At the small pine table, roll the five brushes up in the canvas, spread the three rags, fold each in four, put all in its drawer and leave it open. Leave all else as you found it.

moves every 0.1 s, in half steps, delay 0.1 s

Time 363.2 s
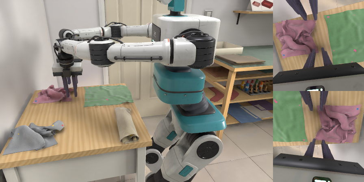C524 R408606513500600499400500497028e469539558 L416610480497599515599501516027e470537415

R496522500 L480508498
R497518498 L481504496
R498516499 L486504496500498500500
R500516500 L491508499
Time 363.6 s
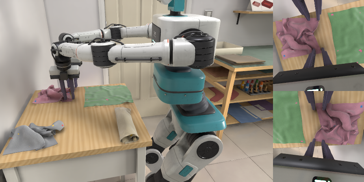C524 R407611513500600500400500497028e468542557 L412612479497599515599501516027e471539419

R500514500 L496510500
R500510500 L498508499
R500506500 L498506499500500500497
R500506500
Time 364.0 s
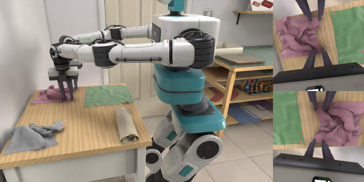C524 R407614513500600499400500497028e468543557 L411614479497599515599501517027e472540421

hold
hold
hold
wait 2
R500506500501500498494 L498506499500500500497
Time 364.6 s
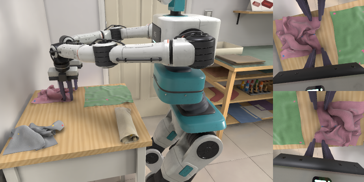C524 R407614513500600499400500497028e468543557 L411614479497599515599501517024e472540422

hold
R500506500500500500500
hold
R500506500500500500496 L500506500500500500495
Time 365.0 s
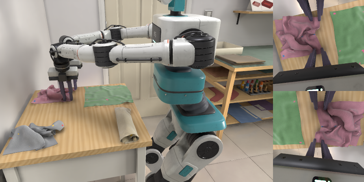C524 R407614513500600500400500497022e468543556 L411614479497599515599501517021e472540422

hold
hold
hold
R502506501501500498495 L500506500500500500496
hold
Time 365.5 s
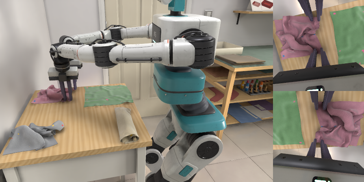C524 R407614513499600500400499497018e468543557 L411614479496599515599501517017e472540421

hold
hold
R500506500500500500496 L498506499500500500496
hold
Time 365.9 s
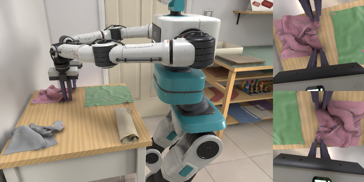C524 R407614513500600500400500497009e468543556 L411614479496599515599501517008e472540421

hold
hold
R501506503501500498497 L500506500500500500497
hold
R502506501500500500504 L500506500498500499505
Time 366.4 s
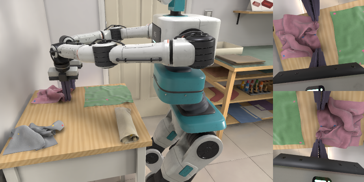C524 R407614513499600500400499497003e468543556 L411614479496599516599501517002e471540421

hold
R499506502498500499495 L500506500500500500495
hold
R500506500501500498500
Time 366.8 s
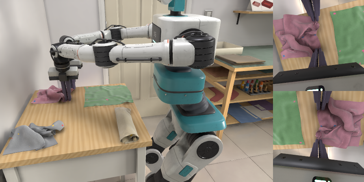C524 R407614513499600500400499497004e468543557 L411614479496599515599501517005e472540422

hold
hold
hold
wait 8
R499500502500500500500 L502502492
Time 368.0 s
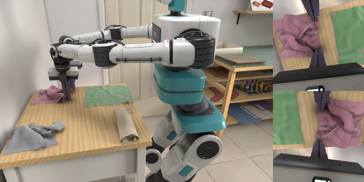C524 R407614513500600500400500497002e468543556 L411614479496599515599501517002e472540421

R497494501499498502500 L506496487
R497484498500496504500 L509486477499498502500e491482450
R495474497500494504500 L512476472500498504500
R493470496500492504500 L512472468500498504500
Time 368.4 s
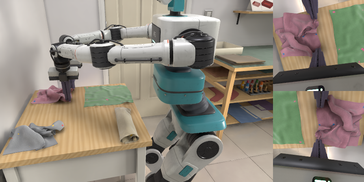C524 R406612513498600500400498495002e469542557 L412612476495599515598502517001e470538415

R491470495499492506500 L510472468500498504500
R489466495499492506500 L507468469499498506500
R489462495499490506500 L503462469497498505500
R487458494499490509500 L496458465496498507500
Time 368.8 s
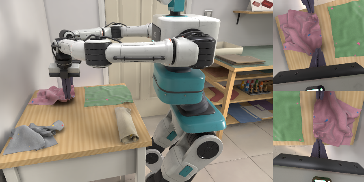C524 R404605512494600499401494489002e469539558 L414606469490598514598507519001e469533402

R484454495498490511500 L491454464496498507500
R484450492498490511500 L490450463495496509500
R480448490500492512500 L486448466495496509500e507464474
R480448490500494512500 L482448468497498510500e505462480
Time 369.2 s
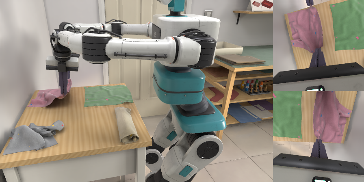C524 R401595511487599497403487482002e469535559 L413595461484598511597514521001e470527395

R478448489497496512500 L481448470494498510500
R477448488497498512500 L478448475494498510500
R472446488497498512500 L476446478495500511500
R471446487497500512500 L471444478494500513500
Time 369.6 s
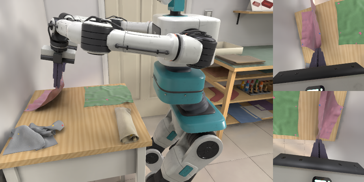C524 R397585509479598495405479479002e468531559 L409585455477597507595521522001e471520391

R467444485498500515500 L469444479494500513500
R465442484498500515500 L466444479494498513500
R463442484498500515500 L464444478493498515500
R463448484498500515500 L463448480493500515500
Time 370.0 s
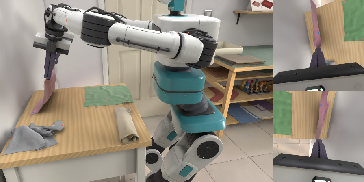C524 R390571505469595493408468479002e467526555 L402571450467594503592532521001e472514390

R463454484498500515500 L462452482494500513500e508474507
R463460487496502514500 L464460485494498513500
R464466490496502514500 L466466486496498514500
R463474492498500515500 L465474488496500514500
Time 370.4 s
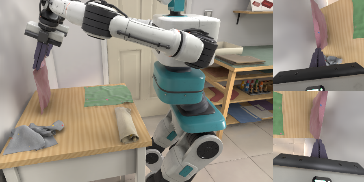C524 R381560501459591490412458480002e466522551 L394561447457590500589542520001e473509392

R464478490499500513500 L463478487496500514500
R463480492499500513500 L462482489497500512500
R462482493496500514500 L462482489497500512500
R466484494496500514500 L466486491497498512500
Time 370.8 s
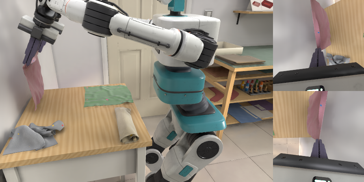C524 R374555499450586489416449481002e465521548 L386555444449586498584551518001e473508393

R470488496498502511500 L470488491497498512500
R476492497499502509500 L478492494497500510500
R485494498 L485496493
R493498500500500504500 L493498496499500502500
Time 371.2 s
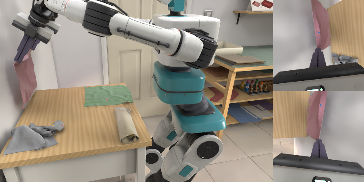C524 R368552497444582487420443482002e464520546 L380552443442582496580557518001e473508395

hold
hold
hold
hold
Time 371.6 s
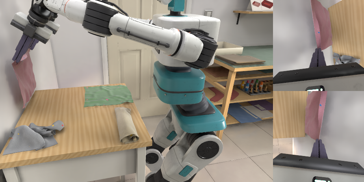C524 R366552497442580487421441482002e464521546 L378552442441581496579558517001e473508395

hold
hold
hold
hold
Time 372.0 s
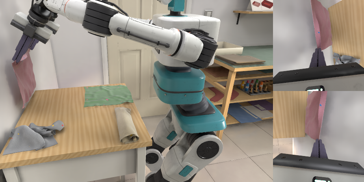C524 R366552497442580487421441482002e464521546 L378552442441581496579559517001e473508395

R499512502501500498500 L500508500
R497524501 L498514499498498499500
R497538501502502497500 L497524498498498496500
R496546502501502494500 L497528498499498495500
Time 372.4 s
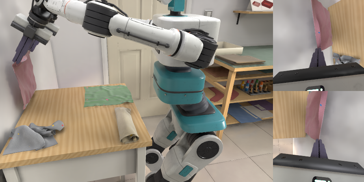C524 R366555497443581487421442482002e464522546 L378554442442581496579558517001e473509395

R495550501501500494500 L499530497501498494500
R497548501501500494500 L501532498501498494500
R505542503503500495500 L507532500500500493500
R515534507504500493500 L517530503501500491500e498506499
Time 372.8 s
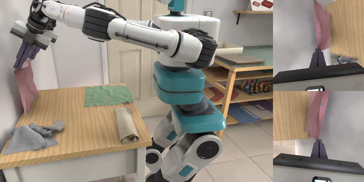C524 R365564496447584487418445482002e463525544 L378559442445583496582555519001e472512397

R525532508503500490500 L527530505502500489500e500502493
R534530509503500488500 L536532506502500489500e499504486
R539530512503502488500 L544536508502500489500e500504481
R542532511503502488500 L544536508502498489500
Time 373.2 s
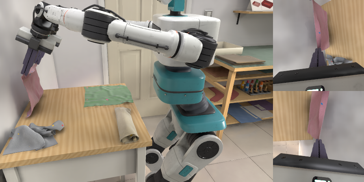C524 R371572498453588489415452481002e463527546 L384567444452588497586548519001e472514395

R540534510503500488500 L544536508501498487500
R540536510503500488500 L546538509501500487500
R542536511503500488500 L549540508503500488500
R544536513504500486500 L549542508503500488500
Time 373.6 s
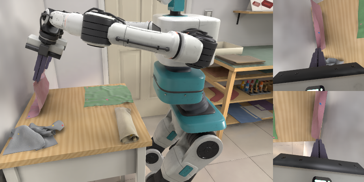C524 R380579500460591491411459480002e465530550 L394575446459591498589540520001e472515392

R547538512504500486500 L550542509504500486500
R547540512504500486500 L552542511502500485500
R546540514504500486500 L550544509501500487500
R544538513503500488500 L548544510503500488500e499514490
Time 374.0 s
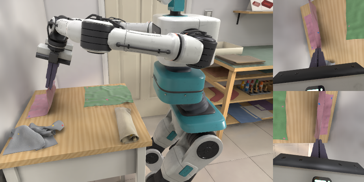C524 R388586501468594493408467479002e467533555 L403583448467594500592532520001e471519388

R542540511503500488500 L546544509503500488500e500510493
R540540510504500486500 L544544508501500487500
R539540509504500486500 L543544507501500487500
R536542510504502486500 L540544508501498487500
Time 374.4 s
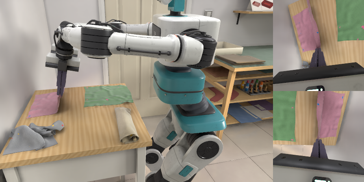C524 R398595504478597495405477478002e468536558 L414594451476597502595523521001e471522386

R536542510503502488500 L538546507499498486500
R534542509503500488500 L535546507498500487500
R530538509505500489500 L531542507497500489500
R525534508503500490500 L526536504497500489500
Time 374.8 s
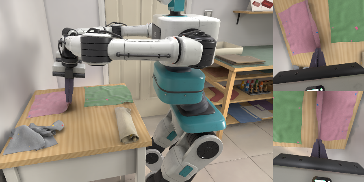C524 R404603505485599496404485478002e469539559 L421602452484599502597515521001e471527387

R522530506502500492500 L521532504498500492500
R517528506501500494500 L519530504497500493500
R516524505 L515526502496500495500
R514522504502500497500 L513522501496498495500
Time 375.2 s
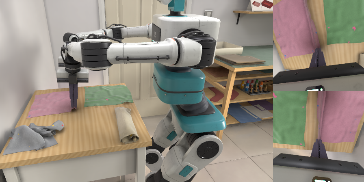C524 R409610506491600498403491478002e470542560 L427610453491600500597509521001e470531389

R510516503 L512516500
R505510503501500498500 L507512500499500497500
R502506504
L500504500498500499500
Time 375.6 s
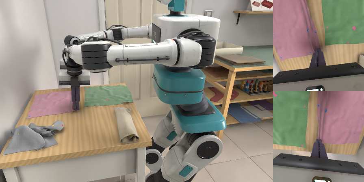C524 R411613507492600498403492478002e470543560 L428613454493600499597507522001e470533390

L500502500
hold
hold
R501504503 L501502498
R501506503501500498515 L501504498500500500514
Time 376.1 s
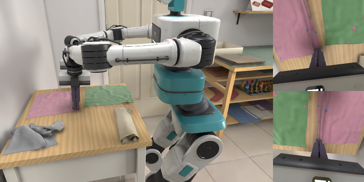C524 R411613507492600498403492478002e470543560 L428613454493600499597507522001e470533390

R501506503501500498506 L499506497498500499506
R501504503501500498510 L499506497498500499508
R502504504 L501506498
R504504500500500500510
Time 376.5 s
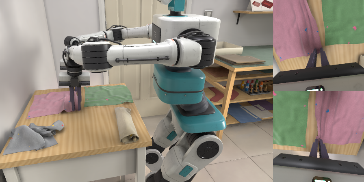C524 R411614507493600498403493478017e470544560 L428614453493600499597507522008e470534390

R505504499 L503504502500500500505
R507504500500500500506 L506504501500500500509
R509504501 L506504501
R510504503501500498506 L505504503500500500504
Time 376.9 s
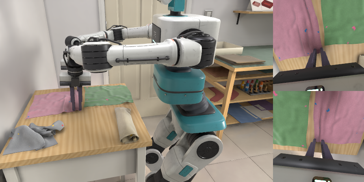C524 R412614507492600498403492478024e471544561 L429614453493600499597507522017e470534390

R510504503e503492507 L505504503
R509504501500500500506 L505504503500502500505
R509504501 L505504503
R509504501 L505504503
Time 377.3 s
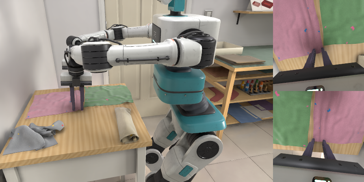C524 R413613508492600498403492478035e471542562 L430614454493600499597507521026e470533389

R509504501 L505504503e499494502
R509504501 L505504503
R506504501 L507504504
R506502501 L505502503
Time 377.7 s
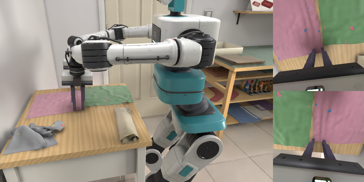C524 R415613508493600498403492478035e472543563 L431614454493600499597508521026e470533389

R504490500 L503490502
R503476499 L502476501
R501466498 L499468502
R500470500 L499470502
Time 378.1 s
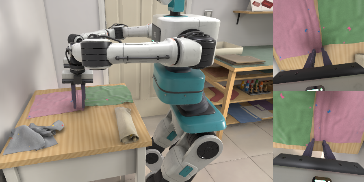C524 R415611508493600499403493478036e472542564 L432611454493600498597507521026e470531389

R500482500 L500482500
L500494500
hold
hold
R502498489 L501496491
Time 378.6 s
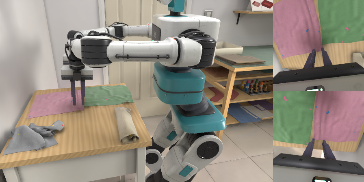C524 R416607508493600498403493478036e472540564 L432607454493600499597507521026e470529389

R505492477498500499500 L500492477501500498500
R509484459497500498500 L500486458
R512478442498500496503 L501480440499498497504
R518470424496500495500 L502472424499500497500e519478441
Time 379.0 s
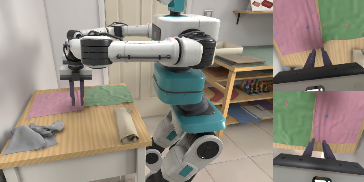C524 R416606504493600498403493478036e470539562 L432606451493600499597507521026e471529384

R518466413495500497500 L502468412500500496500
R520464405495500497495 L500466404
R522462399494500494493 L501466398500500496500
R523460397494498494500 L502464396
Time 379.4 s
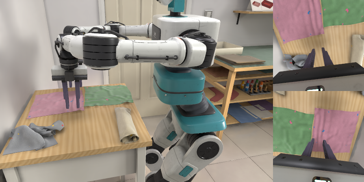C524 R420599487496600494402495478039e465537550 L432599433495600499597505522030e477525369

R524462398493498496500 L501464398500500496500e543482437
R523464404493500496500 L501464402
R519466411495500497500 L501466409499500497500
R517470422495500497500 L502474419499500497500
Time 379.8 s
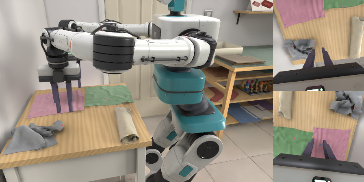C524 R426589462501599490402498478033e461533535 L432590408498600500598502522030e487522355

R514474434495500497500 L501476433499500497500
R509482454 L500482453
R506490471 L499490471
R502496485497500501500 L499496486
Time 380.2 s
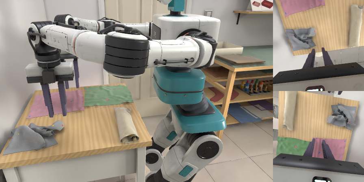C524 R429584448503599487402500478032e460531523 L433585393499600500598500521030e493521348

R500498496497500501503
hold
hold
R500500500500500500497
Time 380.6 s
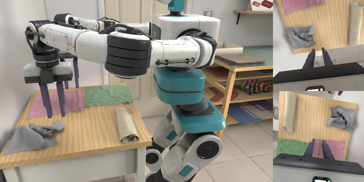C524 R429583446503599486402499478033e460530522 L433584391499600500598500521030e494521347

hold
hold
R496506495497500498493 L497510501501494498500
R492514490492502498489 L496522502501488498497
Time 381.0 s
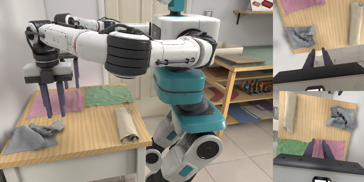C524 R429583446503599486402500478027e460530522 L432585391500600500598500522030e494521347

R489526484486504496500 L494536506500482500507
R485534479480504495493 L491544506499476502505e491510506
R479542473475504494500 L490554505500474500500e491514506
R476548469472504492494 L488558504500474500500e491520506
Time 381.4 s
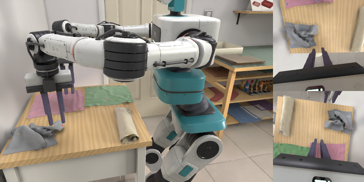C524 R426589442506596474402501480015e460535523 L431593392500600500593500537027e492524348

R477552465470506491500 L488556504500480500500e490520508
R478552463472506492491 L491550504500486500500
R478550463474504493500 L491542499
R481546465478504494500 L491538495
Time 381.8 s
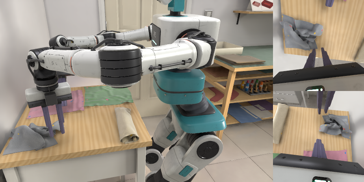C524 R421601434511588454401503484000e461546524 L429605393501600500587499549025e490528350

R486540468484504495500 L492532498
R492532471489502498500 L491526495501500503503
R495526478 L488518493
R498522480497500501500 L486510492500500500500
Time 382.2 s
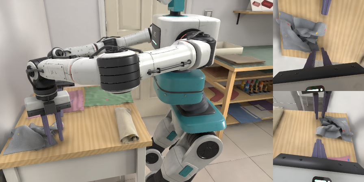C524 R419609427513582444401505485000e463554519 L427612392500600500587500549025e489531351

R501516482 L485504493
R501512482 L490504494500500500496
R502506478 L493508496
R507502474 L497510498
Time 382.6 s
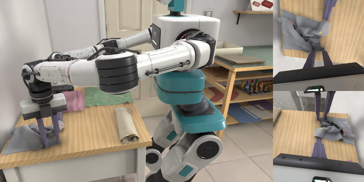C524 R419612423513582444401505485000e464555515 L424613391500600500587500549028e488533352

R505500477 L498508499500500500505
R504500481 L500506500
R505500489
R506500494 L500506500500500500496
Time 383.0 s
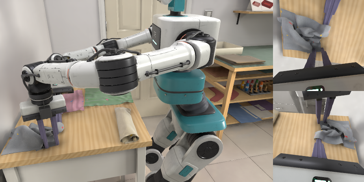C524 R420612418513582444401505485000e464554510 L424614390500600500587500549023e487533353

R510500499
R513500501 L502506501500500500496
R517500503
R520500502 L502506501501500498495
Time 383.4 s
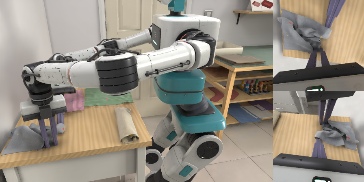C524 R423612418512582444401505485000e464555512 L424614391499600500587501549016e487533353

R522500502
R521502504 L500506500500500500497
R523502505
R522500506 L502506501498500499497
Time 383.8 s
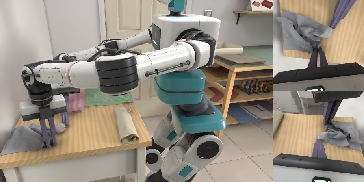C524 R427612419512582444401504485000e464557517 L423614391499600500587500549009e487533353

R521500504
R519500504 L503506499501500498500
R517500515
R512498526
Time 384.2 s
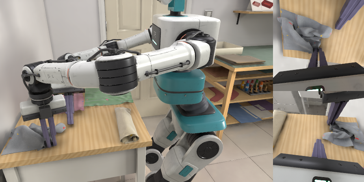C524 R432612420512582444401504485000e464558521 L424614391500600500587500549008e487533353

R507496535
R503492534503500499514
R497486528508500502508
R492476521514498504519
